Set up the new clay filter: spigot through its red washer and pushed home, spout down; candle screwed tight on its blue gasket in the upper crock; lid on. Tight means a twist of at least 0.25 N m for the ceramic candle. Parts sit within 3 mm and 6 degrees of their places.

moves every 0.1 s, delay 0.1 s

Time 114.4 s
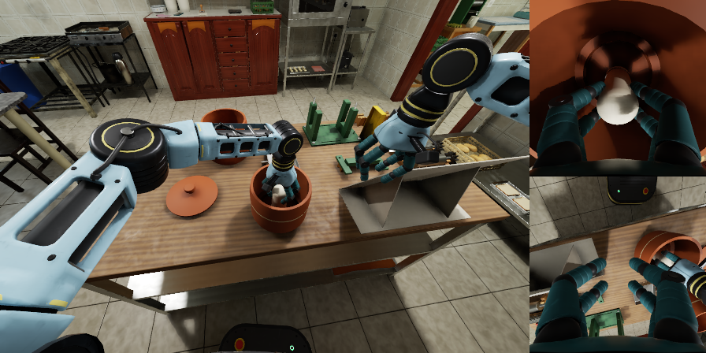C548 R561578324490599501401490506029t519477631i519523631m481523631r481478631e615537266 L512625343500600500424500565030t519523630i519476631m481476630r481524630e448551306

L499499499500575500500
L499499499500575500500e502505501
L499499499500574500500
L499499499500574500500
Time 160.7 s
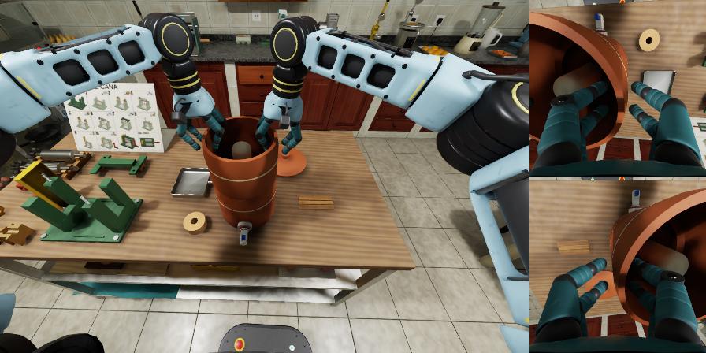C548 R507577347490600500401490505028t519478631i519522631m481521631r481478631e569532296 L463577349510600499401510506029t519524631i519479631m481479631r481524631e407531293

Lr500498500
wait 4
L501499499
hold
hold
hold
R501492499 L501485498
R502483499 L501471498e508487499
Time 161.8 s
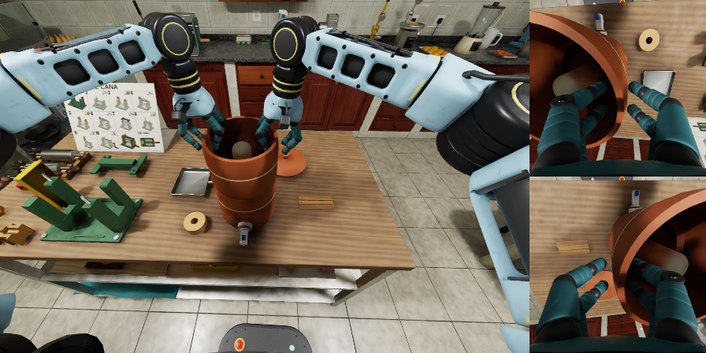C548 R507577347490600500401490505028t519478631i519522631m481522631r481478631e569532296 L463576350510600499401510506026t519521631i519479631m481479631r481522631e407531293

R506467498 L501454498
R514457496t500495500i500506500m500506500r500494500e500481493 L501447498
R533463494501500499500t500491500i500509500m500510500r500491500 L501457498
R553478492502500499500i500509500
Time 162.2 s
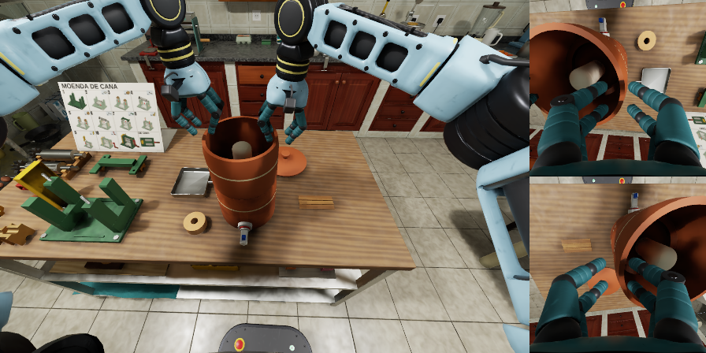C548 R510567347490600500401490505032t519476631i519524631m481524631r481476632e569529295 L463563349510599499401510506026t519521631i519479631m481479631r481522631e410526292

R568492491502500498500m500505500
R575498491502500498500m500502500 L502497499
R577500490502500498500e556505476
R576501489502500498500e553505472
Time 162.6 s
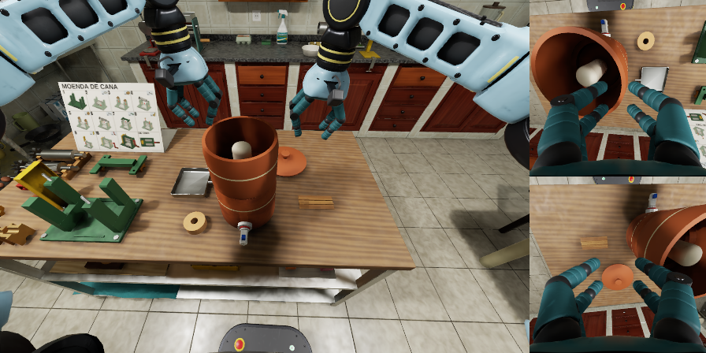C548 R530564345491600503401491505046t519469631i519531631m481531631r481469631e583527290 L463559350510600499401510506026t519521631i519479631m481479631r481522631e411524292

R576501489502500498500
R576502489502500498500
R576502490502500498500
R576503490502500498500
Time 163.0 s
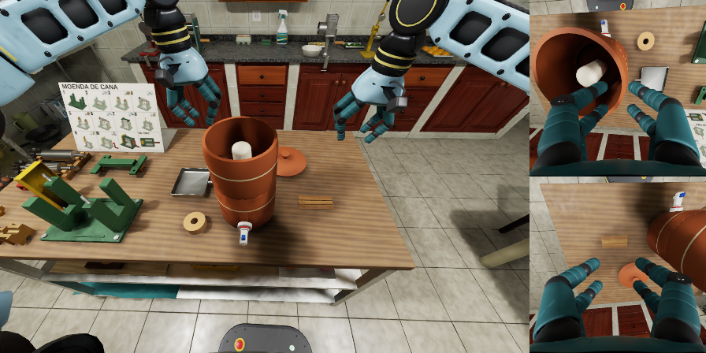C548 R554564342493600506400492505046t519469631i519531631m481531631r481469631e600530280 L463559350510600499401510506026t519521631i519479631m481479631r481522631e411524292

R576505490502500498500e533512467
R575508489502500498500e530512467
R574514489503500497500e527514468
R572520490e524517469
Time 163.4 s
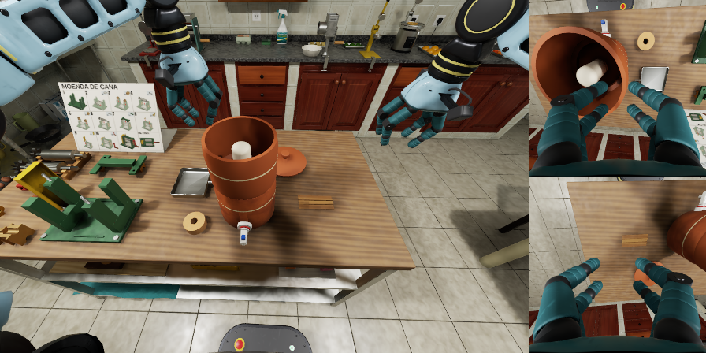C548 R578566339494599509400493504046t519469631i519531631m481531631r481469631e612534269 L463559350510600499401510506026t519521631i519479631m481479631r481522631e411524292

R571527490502500497500e521519471
R569532491502500498500e518518472
R567535491503500498500
R566537491503500497500
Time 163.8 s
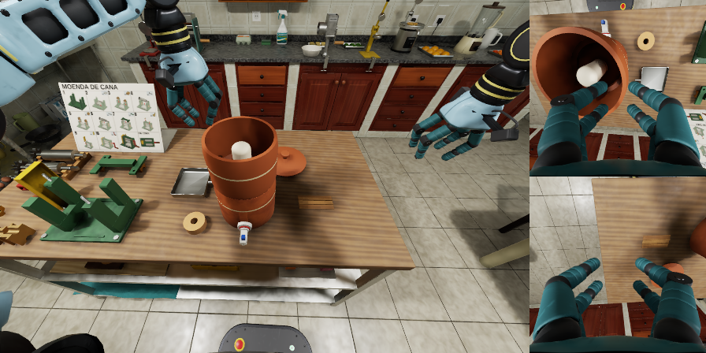C548 R600575336495599511400495504046t519469631i519531631m481531631r481469631e619540259 L463559350510600499401510506026t519521631i519479631m481479631r481522631e411524292

R565537490503500497500
R565537490503501497500
R565538491
R565538491503501498500
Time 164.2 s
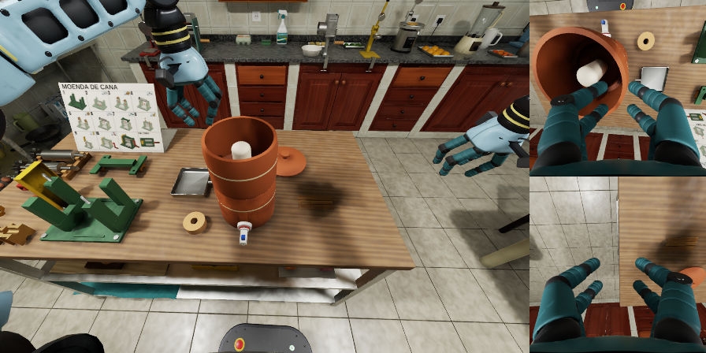C548 R621586334497599514400497504046t519469631i519531631m481531631r481469631e623545251 L463559350510600499401510506026t519521631i519479631m481479631r481522631e411524293

R565538491503500498500
R565537491503500497500
R565537490503500497500
R564536491503500497500
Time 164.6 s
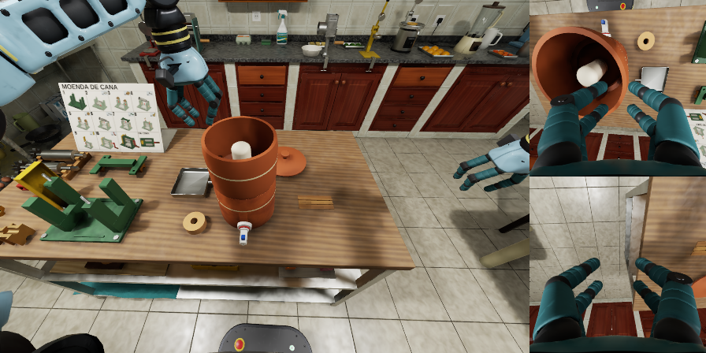C548 R642599332498599517400498504046t519469631i519531631m481531631r481469631e624549248 L463559350510600499401510506026t519521631i519479631m481479631r481522631e411524293

R555531492503500497500
R544525493
R527515495
hold
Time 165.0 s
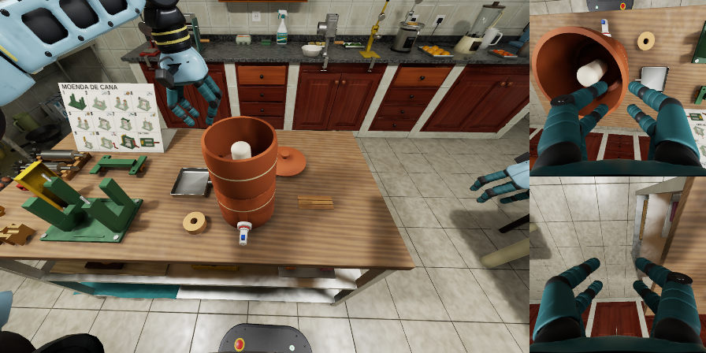C548 R659609329500598519400499504046t519469631i519531631m481531631r481469631e624551250 L463559350510600499401510506026t519521631i519479631m481479631r481522631e410524292

hold
hold
hold
hold
hold
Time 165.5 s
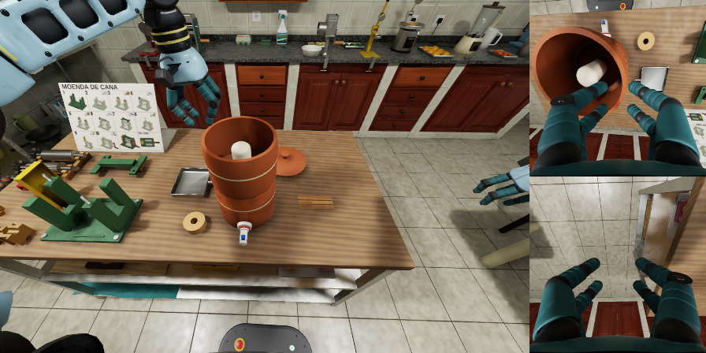C548 R661610329501598519400500504046t519469631i519531631m481531631r481469631e624552251 L463559350510600499401510506026t519521631i519479631m481479631r481522631e411524293

hold
R498499500 L497500499
hold
hold
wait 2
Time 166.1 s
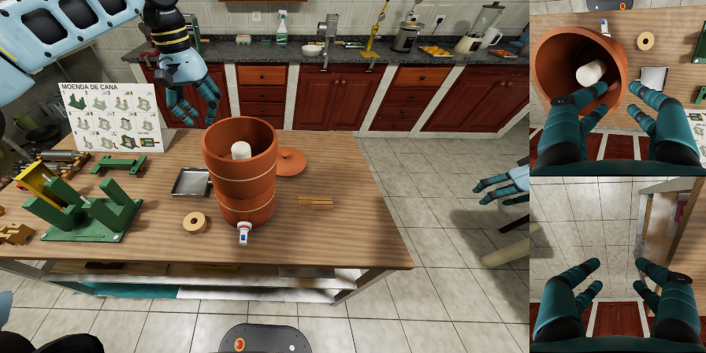C548 R661610329501598519400500504046t519469631i519531631m481531631r481469631e624552251 L463559350510600499401510506026t519521631i519479631m481479631r481522631e410524292

hold
B500500505
B499498514
B497496524
B496495534
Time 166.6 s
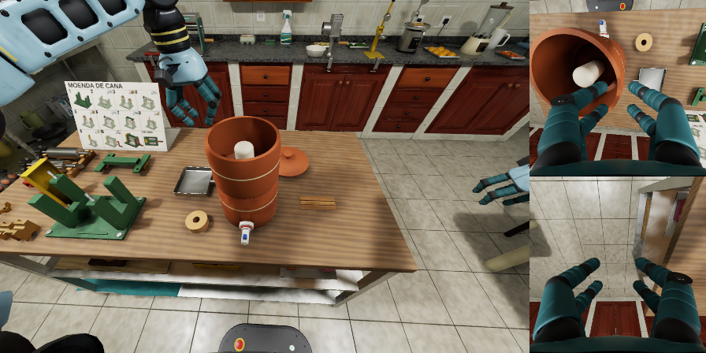C548 R661610329501598519400500504046t519469631i519531631m481531631r481469631e624552250 L463559350510600499401510506026t519521631i519479631m481479631r481522631e411524293

B495494543
B494492552
B493490560
L499500499 B492489567
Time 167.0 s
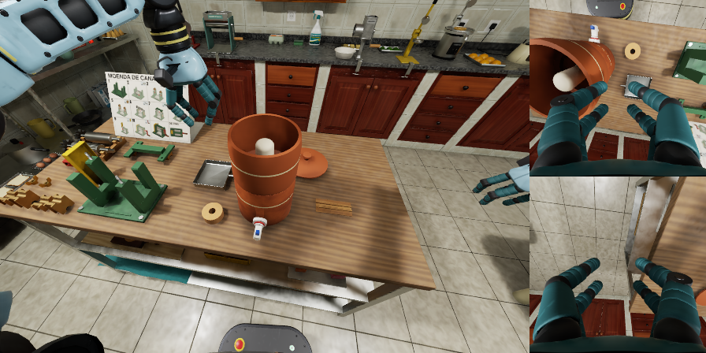C548 R661610329501598520400500504046t519469631i519531631m481531631r481469631e624552249 L463559350510600499401510506026t519521631i519479631m481479631r481522631e412524295

B492489573
B491488577
B491488580
B491487582
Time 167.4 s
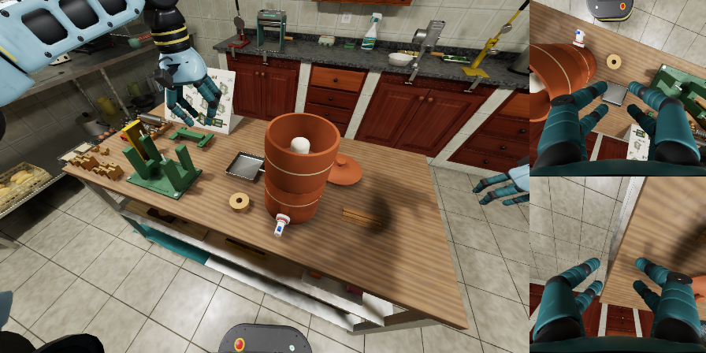C548 R661610329501598519400500504046t519469631i519531631m481531631r481469631e624552248 L463559350510600499401510506026t519521631i519479631m481479631r481522631e412524296

B491487583
B491487583
B491487580
B491488577
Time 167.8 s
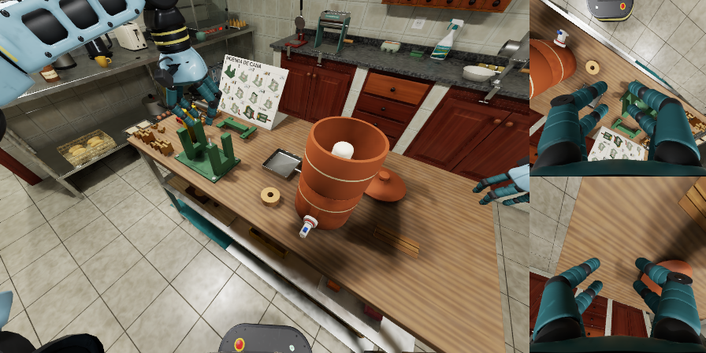C548 R661610329501598519400500504046t519469631i519531631m481531631r481469631e624552248 L463559350510600499401510506026t519521631i519479631m481479631r481522631e412524296

B492489572
B493490567
B493490560
B494492552
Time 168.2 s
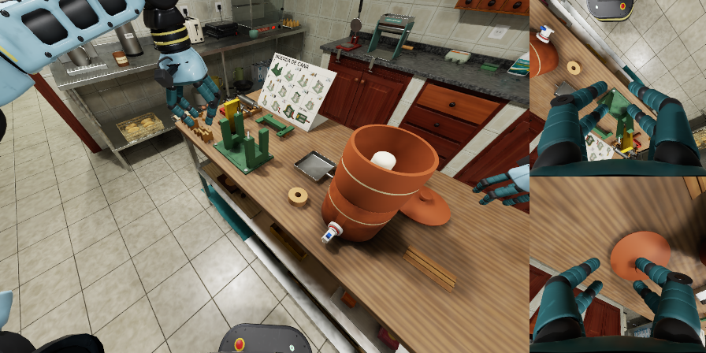C548 R661610329501598519400500504046t519469631i519531631m481531631r481469631e624552249 L463559350510600499401510506026t519521631i519479631m481479631r481522631e412524295

R499499498 B495493543
B496495534
B497496525
B498498514
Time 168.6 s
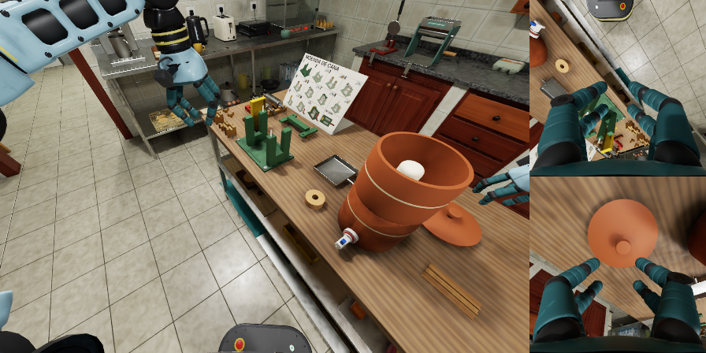C548 R661610329501598519400500504046t519469631i519531631m481531631r481469631e624552250 L463559350510600499401510506026t519521631i519479631m481479631r481522631e411524294

hold
hold
hold
hold
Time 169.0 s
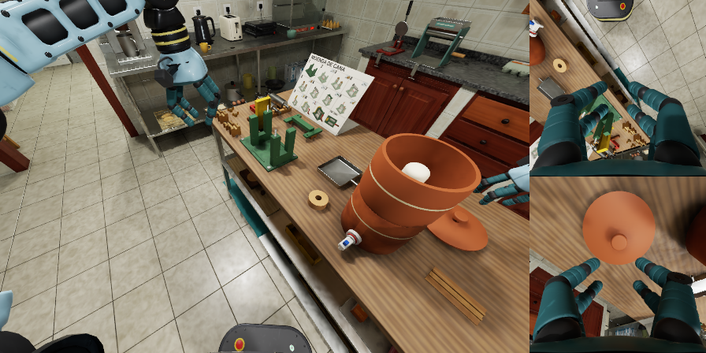C548 R661610329501598519400500504046t519469631i519531631m481531631r481469631e624552251 L463559350510600499401510506026t519521631i519479631m481479631r481522631e410524293

hold
R498516498
R497534498
R497549497500501500500
R497552497501501500500
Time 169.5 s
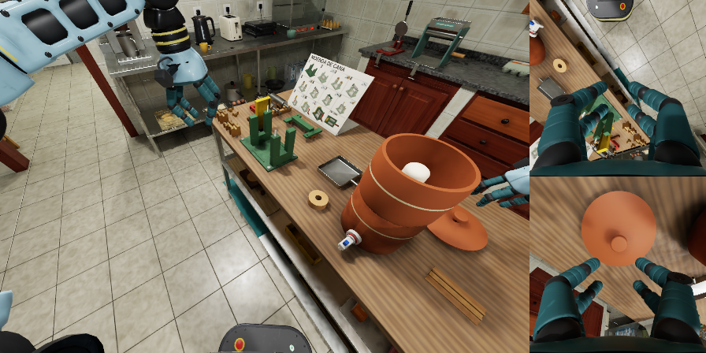C548 R661614329501598519400500504046t519469631i519531631m481531631r481469631e624553251 L463559350510600499401510506026t519521631i519479631m481479631r481522631e411524293

R498538497
hold
R498506498
hold
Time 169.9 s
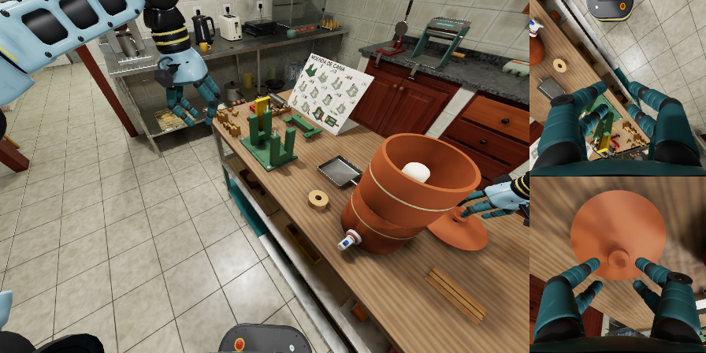C548 R660628329501598520400500505046t519469631i519531631m481531631r481469631e623556252 L463559350510600499401510506026t519521631i519479631m481479631r481522631e410524292

hold
R499499499
R499506500
R499517500
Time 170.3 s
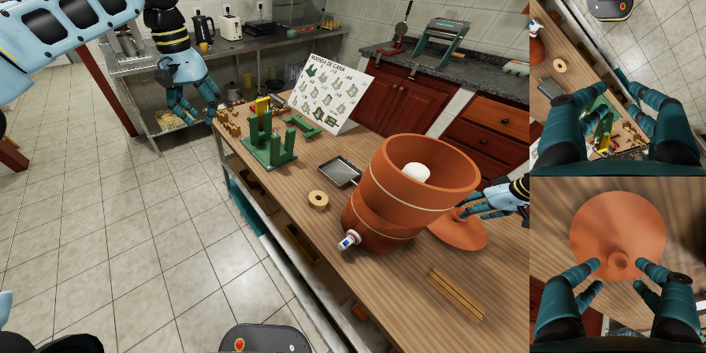C548 R660628329501598520400500505046t519469631i519531631m481531631r481469631e623556252 L463559350510600499401510506026t519521631i519479631m481479631r481522631e411524293

R498525500
R498529499
R498523499
R499514498
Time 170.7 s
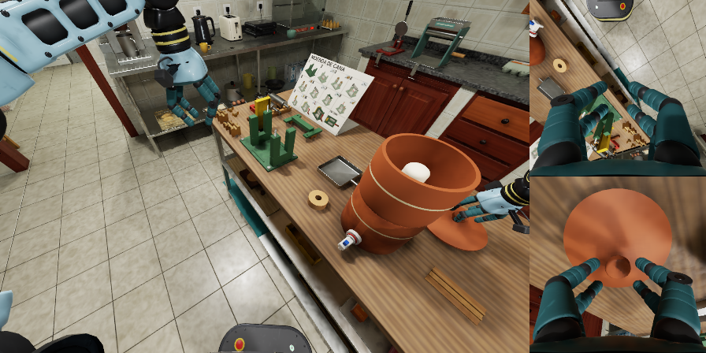C548 R660635329501598520400500505046t519469631i519531631m481531631r481469631e622559254 L463559350510600499401510506026t519521631i519479631m481479631r481522631e410524293

hold
R499501499
hold
hold
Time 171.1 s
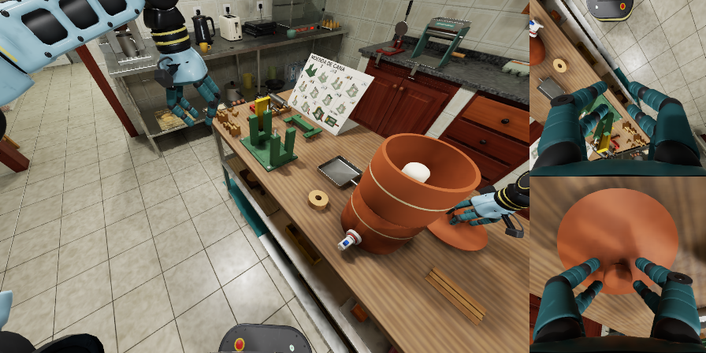C548 R660639329501598520400500505046t519469631i519531631m481531631r481469631e622560255 L463559350510600499401510506026t519521631i519479631m481479631r481522631e410524293

Rt500505500i500495500m500495500r500506500
hold
Rt500505500i500495500m500495500
Rt500505500i500495500m500495500r500506500
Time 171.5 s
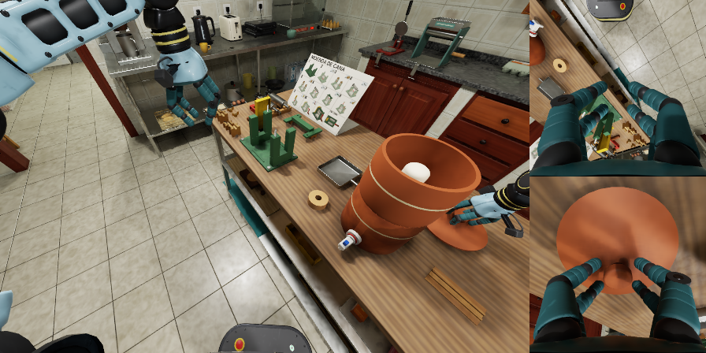C548 R660639329501598520400500505040t519472631i519528631m481528631r481473632e622560255 L463559350510600499401510506026t519521631i519479631m481479631r481522631e410524292

Rt500505500i500495500m500495500r500506500
Rt500505500i500495500m500495500r500506500
Rt500505500i500495500m500495500r500506500
Rt500505500i500495500m500495500r500506500
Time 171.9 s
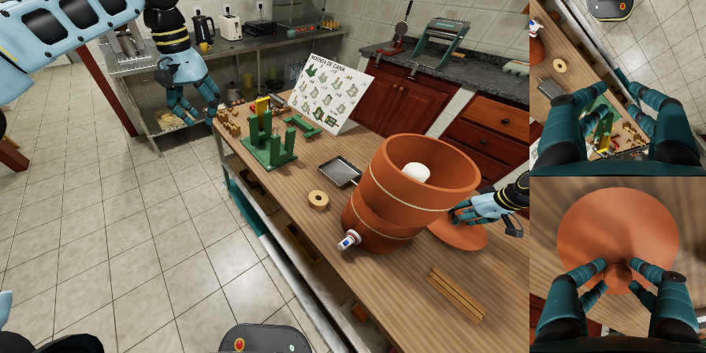C548 R660639329501598520400500505029t519478631i519523631m481523631r481479632e622560255 L463559350510600499401510506026t519521631i519479631m481479631r481522631e410524293

Rt500505500i500495500m500499500r500501499
Rt500505500i500495500
Rt500501499i500498499m500497499r500505498
Rt500511495i500483493m500480492r500521492
Rt500518491i500472486m500469485r500532485
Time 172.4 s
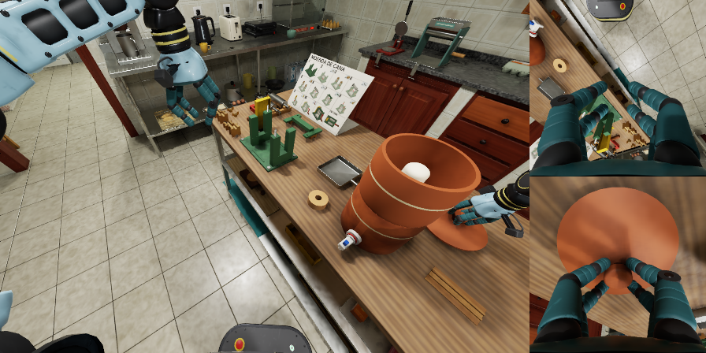C548 R660639329501598520400500505019t519483632i519519632m481521632r481480631e622560255 L463559350510600499401510506026t519521631i519479631m481479631r481522631e410524293

Rt500519491i500471485m500469485r500532484
R498497499m500470485r500532484
R498494499i500472485m500469484r500532483
R498488499i500471484
R498475499t499518491i500469482m500466481r500534480
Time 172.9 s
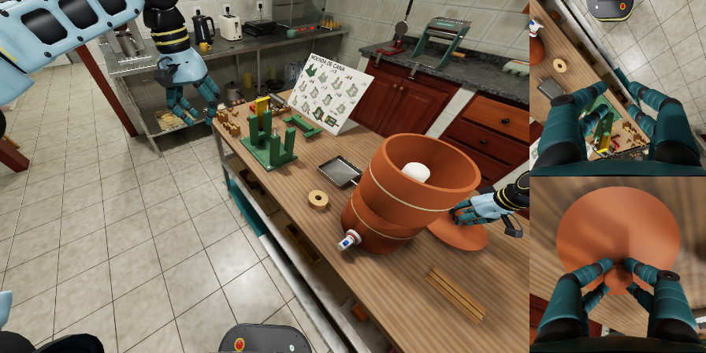C548 R660639329501598520400500505013t519486629i519516630m481518631r481483631e621560255 L463559350510600499401510506026t519521631i519479631m481479631r481522631e410524292

R497459498t499521490i500466479m500463478r500538477
R494444496t499523488i500464476m500461475r500541473
R491430495
R489424494t499521488i500465477m500461475
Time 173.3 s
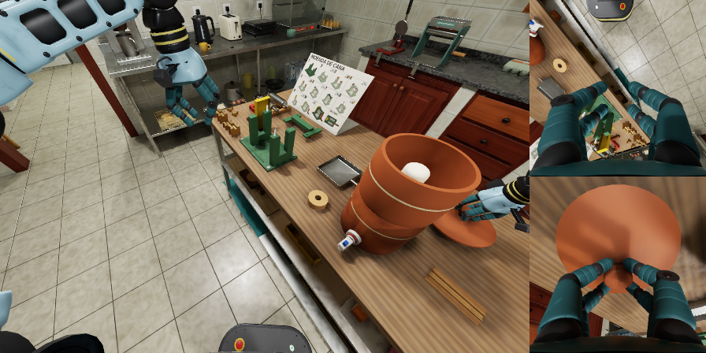C548 R659630328501598520400500505011t519487629i519514630m481518630r481483631e623557251 L462559350510600499401510506026t519521631i519479631m481479631r481522631e409524292

R488422494t499520489r500540474
R487422494
R486422494e500486496
R485423494e499484500
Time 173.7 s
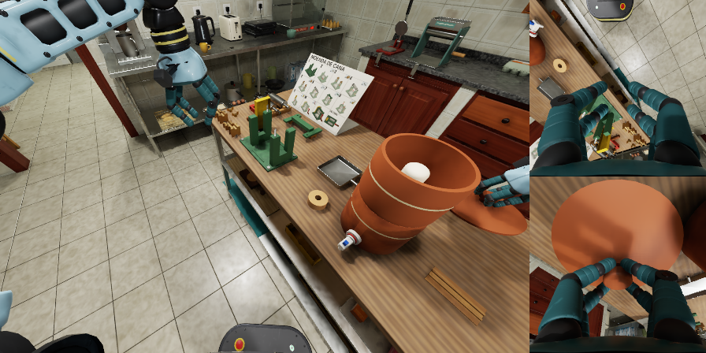C548 R657607327501598520400500505004t520490628i519511628m481517630r481483631e624552245 L462559350510600499401510506026t519521631i519479631m481479631r481522631e410524292

R485423493
R485423493
R485423493
R484423494
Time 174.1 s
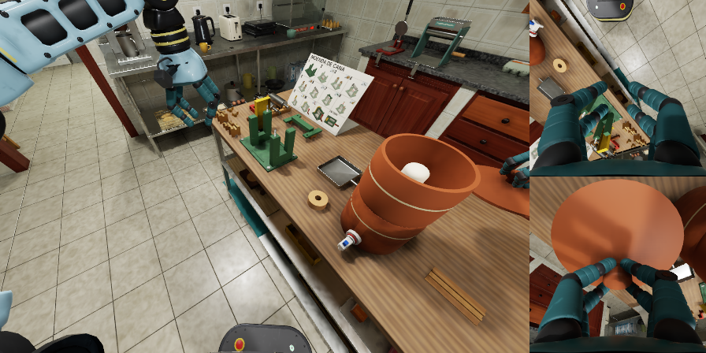C548 R653584326501598520400500505004t520491628i519511628m481517630r481483631e625548245 L462559350510600499401510506026t519521631i519479631m481479631r481522631e410524292

R484425494
R486435495
R488447495
R492465496e493484512
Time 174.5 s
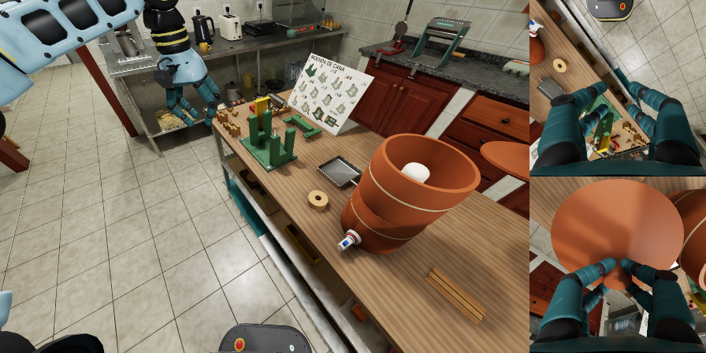C548 R649562324501598520400500505004t520491628i519511628m481517630r481483631e623542249 L463559350510600499401510506026t519521631i519479631m481479631r481522631e410524292

Re496488508
R497491498
hold
hold
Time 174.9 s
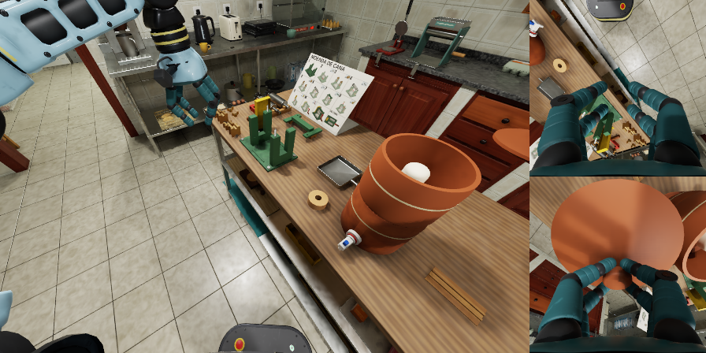C548 R647554324501598520400500505004t520491628i519511628m481517630r481483631e622539251 L463559350510600499401510506026t519521631i519479631m481479631r481522631e410524292

hold
hold
R487493498
R475490499
R458486500
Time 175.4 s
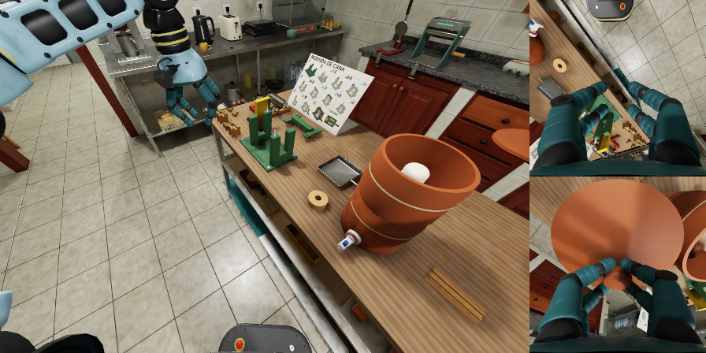C548 R647554324501598520400500505004t520491628i519511628m481517630r481483631e622539251 L463559350510600499401510506026t519521631i519479631m481479631r481522631e410524292

R444482501
R435482501
R430484501
R429489501
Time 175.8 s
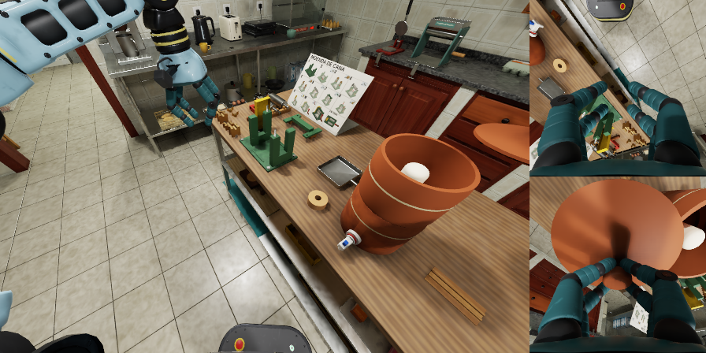C548 R632551325502598520400501505004t520491628i519511628m481517630r481483631e622539250 L462559350510600499401510506026t519521631i519479631m481479631r481522631e410524292

R429493501e495493510
R429499501499500501500e495494509
R430503501e494493511
R433508501
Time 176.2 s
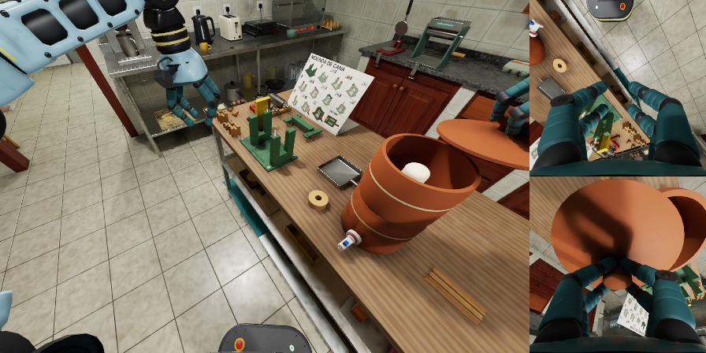C548 R611549326502598520400501505004t520491628i519511628m481517630r481483631e621538252 L463559350510600499401510506026t519521631i519479631m481479631r481522631e410524292

R440512501
R458514500
R476513499
R490508498
